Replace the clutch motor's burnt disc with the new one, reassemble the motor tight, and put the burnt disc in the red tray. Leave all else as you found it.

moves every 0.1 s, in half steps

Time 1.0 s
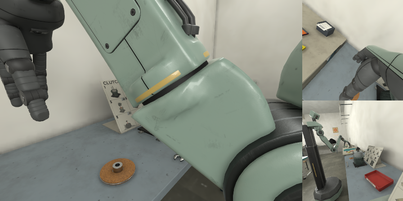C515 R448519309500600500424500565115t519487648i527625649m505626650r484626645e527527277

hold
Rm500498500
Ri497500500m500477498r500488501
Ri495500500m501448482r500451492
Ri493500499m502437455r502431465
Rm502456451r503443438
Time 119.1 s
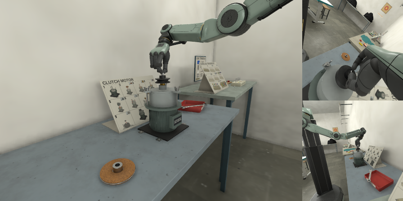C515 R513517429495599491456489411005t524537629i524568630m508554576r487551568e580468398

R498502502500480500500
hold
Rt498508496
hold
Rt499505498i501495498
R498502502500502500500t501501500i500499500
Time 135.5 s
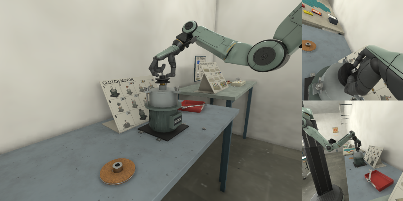C515 R513521431489599500401489496020t522528629i523582630m508553590r487549580e599502376

Rt500503500i500495500
Rt500503500i499500500
Rt500501499i500498499
Rt500505498i501494497m500500496r500500497
Rt501509497i502490496r500500496
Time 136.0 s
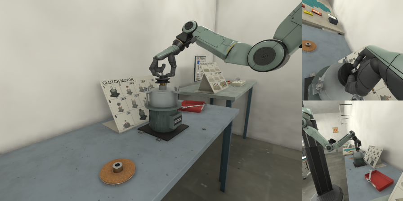C515 R514521431489599500401489496016t522531629i523578630m508553589r487549579e599502376

Rt501509497i502490496m500500496
R500494500t501511497i502488496m500500496r500500497
R500488500t501511496m500500496r500500497
R500480500m500500496r500500497
R500474500m500500496r500501497
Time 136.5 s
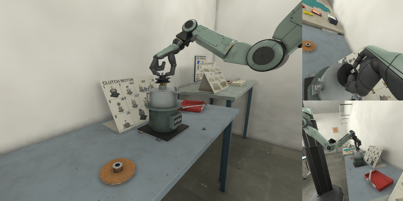C515 R514519431489599500401489496014t522532629i523577631m508553582r487549573e599502376

R500460498m500500496r500501497
R500446498
R497438496i502489494m500501497r500501497
R491438493500502500500
R473458476500504500500
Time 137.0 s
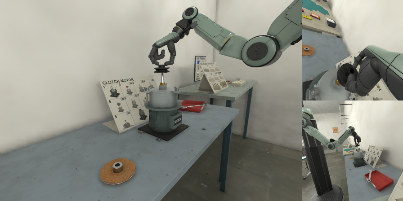C515 R513507430489599500401489497013t523533629i523577631m508554577r487550569e595498380

R448488451500506500500r500501498
R434520437500506500500
R430546434500508500500
R431564439500508500500
R439574444500508500500
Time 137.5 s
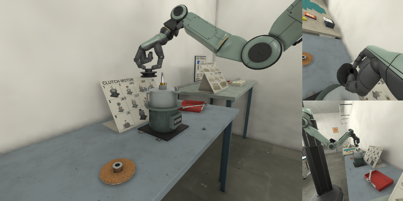C515 R495513414490600501401490504013t523533629i523577631m508554576r487551567e589500370

R444580448500508502500
R448588451500508502500
R452592453502508502500
R457596458502508502500
R462600465502508502500
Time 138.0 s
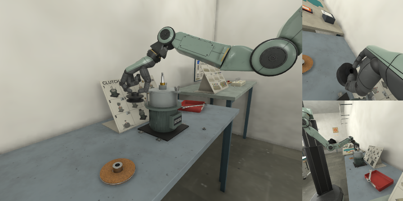C515 R480537401490600501401490511013t523534629i523577631m508554576r487551567e588504359

R466604469502508502500
R471606472500508502500
R479608477500508502500t499509496
R486604486502508502500
R491594491502508502500
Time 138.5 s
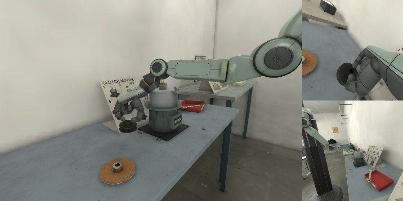C515 R473567394490600502402490518013t523534629i523577631m508554576r487551567e586504355

R495576495502506502500
R498554498502504502500
R500536500
R504524501500502500500
R502516502
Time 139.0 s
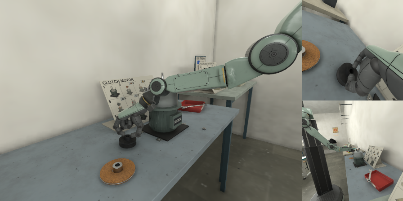C515 R472581394490599502403490522013t523534629i523577631m508554576r487551567e582502355

R500512502
R502510500
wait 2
R502510498t500505498i502491496
Rt500502499i501497499
Rt500499500i500501500
hold
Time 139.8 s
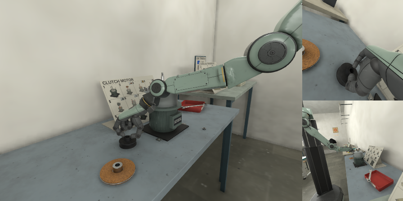C515 R472582394489599502403489522013t522534628i524578631m508554576r487551567e581501356

R502510498t500498500i500501500
Rt500498500i500501500
Rt500496500i499503500
Rt500496500i499504500
Rt500498500
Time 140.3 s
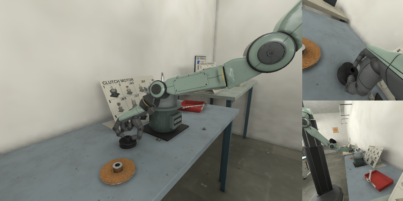C515 R472584394490599502403489522019t522530628i523581631m508554576r487551567e581501355

Rt500501500
Rm500499506r500498505
Rm500500507r500498506
R500500500i500499499m500500507r500499506
Rm499500507r500499507
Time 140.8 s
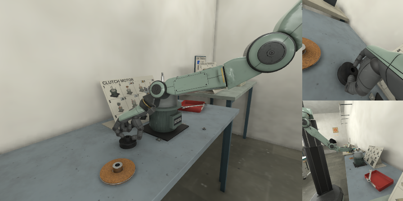C515 R472584394490599502403490522019t522530628i523583631m508553584r487549574e581501355

R500494500r500499506
R500482500m500499504r500499505
R502472500
R505460505
R511448509498500502500m500500501
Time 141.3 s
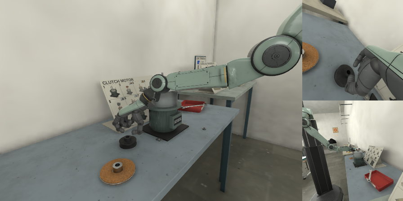C515 R472578394490599503403489522018t522530628i523583630m508552589r487548580e584503354

R520426519494500501500
R527406526492500501500
R532392530492500501500
R538386535492500501500
R542386538492500501500
